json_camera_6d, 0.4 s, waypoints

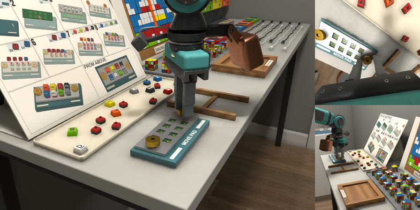R 52 4 623, 1 91 40, -29 -38 88, 32. Camera 293, -1 -92 -40
{"arm": {"position": [0.052, 0.004, 0.623], "rotation": [-0.957, 0.122, -0.262, -0.289, -0.385, 0.877], "gripper": 0.032}}

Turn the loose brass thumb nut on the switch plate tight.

{"arm": {"position": [0.053, 0.004, 0.623], "rotation": [-0.302, 0.385, -0.872, -0.953, -0.116, 0.279], "gripper": 0.032}}
